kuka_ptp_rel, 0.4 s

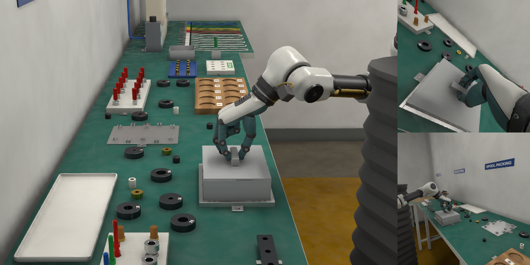R joints -24 13 125 -9 -67 32, 321 -316 79, 4 -4 -100, 93 -37 5, 12, tips 15 31 124, 24 57 125, 6 57 125, -10 43 56, -22 42 51. Torso joints 434. Base. Camera 828 706 551, -36 -87 -35, -92 39 0

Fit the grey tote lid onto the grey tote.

GRIP(16.3)
SET_thumb({thumb_x -1.0, thumb_y -14.8, thumb_z 3.2})
SET_index({index_x 0.8, index_y 8.5, index_z 1.8})
SET_middle({middle_x 0.3, middle_y 9.1, middle_z 2.4})
